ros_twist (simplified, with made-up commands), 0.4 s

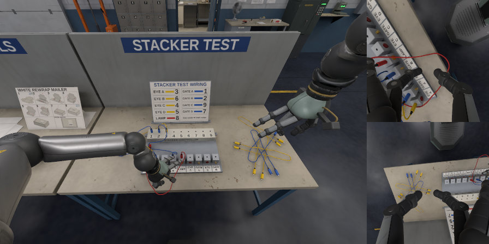R 443 -346 436, 0 0 -100, 0 100 0, 23, tips 0 -21 145, 23 103 129, 0 19 146, -23 103 129. L 429 89 111, 14 -20 -97, -80 55 -23, 24, tips 0 22 145, 23 -102 129, 0 -20 147, -23 -103 129. Base. Head 0 45. Camera 136 0 791, 70 0 -71, 0 -100 0

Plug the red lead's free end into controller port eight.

right_twist: {linear: {x: 0.000, y: 0.000, z: 0.000}, angular: {x: 0.00, y: 0.00, z: 0.00}}
right_gripper: {position: 0.023}
right_thumb: {thumb_x: 0.000, thumb_y: 0.000, thumb_z: 0.000}
right_index: {index_x: 0.000, index_y: 0.000, index_z: 0.000}
right_middle: {middle_x: 0.000, middle_y: 0.000, middle_z: 0.000}
right_ring: {ring_x: 0.000, ring_y: 0.000, ring_z: 0.000}
left_twist: {linear: {x: 0.080, y: 0.086, z: -0.002}, angular: {x: -0.18, y: -0.14, z: -0.65}}
left_gripper: {position: 0.023}
left_thumb: {thumb_x: 0.000, thumb_y: 0.000, thumb_z: 0.000}
left_index: {index_x: 0.000, index_y: 0.000, index_z: 0.000}
left_middle: {middle_x: 0.000, middle_y: 0.000, middle_z: 0.000}
left_ring: {ring_x: 0.000, ring_y: 0.000, ring_z: 0.000}
cmd_vel: {linear: {x: 0.000, y: 0.000}, angular: {z: 0.000}}
head: {pan: 0.00, tilt: 0.00}
